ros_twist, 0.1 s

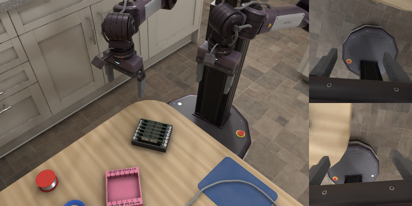R 431 -112 57, 1 0 -100, 0 -100 0, 110. L 294 115 79, 3 1 -100, 2 -100 -1, 80. Camera 892 326 662, -55 -39 -74, -57 82 -1

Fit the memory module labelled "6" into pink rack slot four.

right_twist: {linear: {x: 0.003, y: -0.016, z: 0.000}, angular: {x: -0.02, y: -0.12, z: -0.04}}
right_gripper: {position: 0.110}
left_twist: {linear: {x: 0.020, y: -0.006, z: 0.005}, angular: {x: 0.02, y: -0.04, z: 0.05}}
left_gripper: {position: 0.080}
